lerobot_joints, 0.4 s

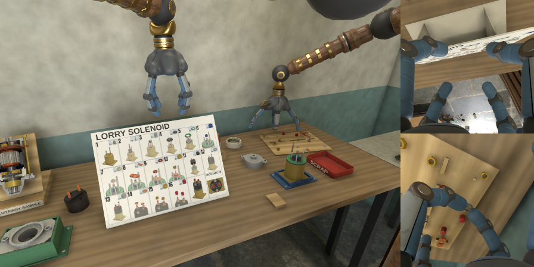R joints 29 82 -118 81 -94 61 -95, 730 -156 65, 0 0 -100, 87 -50 0, 10, tips 0 -14 163, 122 0 174, 0 15 163, -121 0 174. L joints 81 98 -98 125 -88 79 -14, 519 425 328, -1 0 -100, 54 -84 0, 86, tips 0 52 179, 53 0 179, 0 -53 179, -53 0 179. Torso joints 455. Base. Camera -191 553 569, 86 -28 -43, -32 -95 -3
{"right_j1.pos": 29.4, "right_j2.pos": 82.2, "right_j3.pos": -118.2, "right_j4.pos": 80.9, "right_j5.pos": -94.1, "right_j6.pos": 60.9, "right_j7.pos": -95.4, "right_grip.pos": 5, "right_thumb_x.pos": 0.0, "right_thumb_y.pos": -14.2, "right_thumb_z.pos": 163.2, "right_index_x.pos": 122.1, "right_index_y.pos": -0.2, "right_index_z.pos": 174.0, "right_middle_x.pos": 0.1, "right_middle_y.pos": 15.5, "right_middle_z.pos": 163.4, "right_ring_x.pos": -121.3, "right_ring_y.pos": 0.4, "right_ring_z.pos": 173.8, "left_j1.pos": 80.9, "left_j2.pos": 98.1, "left_j3.pos": -97.7, "left_j4.pos": 125.1, "left_j5.pos": -87.7, "left_j6.pos": 79.1, "left_j7.pos": -13.8, "left_grip.pos": 44, "left_thumb_x.pos": 0.0, "left_thumb_y.pos": 52.4, "left_thumb_z.pos": 179.1, "left_index_x.pos": 52.5, "left_index_y.pos": -0.5, "left_index_z.pos": 178.7, "left_middle_x.pos": 0.2, "left_middle_y.pos": -52.8, "left_middle_z.pos": 178.6, "left_ring_x.pos": -52.6, "left_ring_y.pos": 0.2, "left_ring_z.pos": 178.7, "t1.pos": 455.2, "forward.pos": 0.0, "left.pos": 0.0, "turn_left.pos": 0.0}

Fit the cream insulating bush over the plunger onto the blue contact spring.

{"right_j1.pos": 32.9, "right_j2.pos": 86.5, "right_j3.pos": -117.7, "right_j4.pos": 100.0, "right_j5.pos": -99.3, "right_j6.pos": 63.5, "right_j7.pos": -62.3, "right_grip.pos": 0, "right_thumb_x.pos": 0.0, "right_thumb_y.pos": -10.5, "right_thumb_z.pos": 160.2, "right_index_x.pos": 122.7, "right_index_y.pos": -0.2, "right_index_z.pos": 173.5, "right_middle_x.pos": -0.1, "right_middle_y.pos": 8.8, "right_middle_z.pos": 159.2, "right_ring_x.pos": -120.9, "right_ring_y.pos": 0.3, "right_ring_z.pos": 174.0, "left_j1.pos": 80.9, "left_j2.pos": 98.0, "left_j3.pos": -97.8, "left_j4.pos": 125.0, "left_j5.pos": -87.8, "left_j6.pos": 79.1, "left_j7.pos": -13.8, "left_grip.pos": 44, "left_thumb_x.pos": 0.0, "left_thumb_y.pos": 52.0, "left_thumb_z.pos": 179.0, "left_index_x.pos": 53.0, "left_index_y.pos": -0.5, "left_index_z.pos": 178.6, "left_middle_x.pos": 0.3, "left_middle_y.pos": -52.9, "left_middle_z.pos": 178.5, "left_ring_x.pos": -52.7, "left_ring_y.pos": 0.2, "left_ring_z.pos": 178.5, "t1.pos": 456.3, "forward.pos": 0.0, "left.pos": -0.1, "turn_left.pos": 0.0}
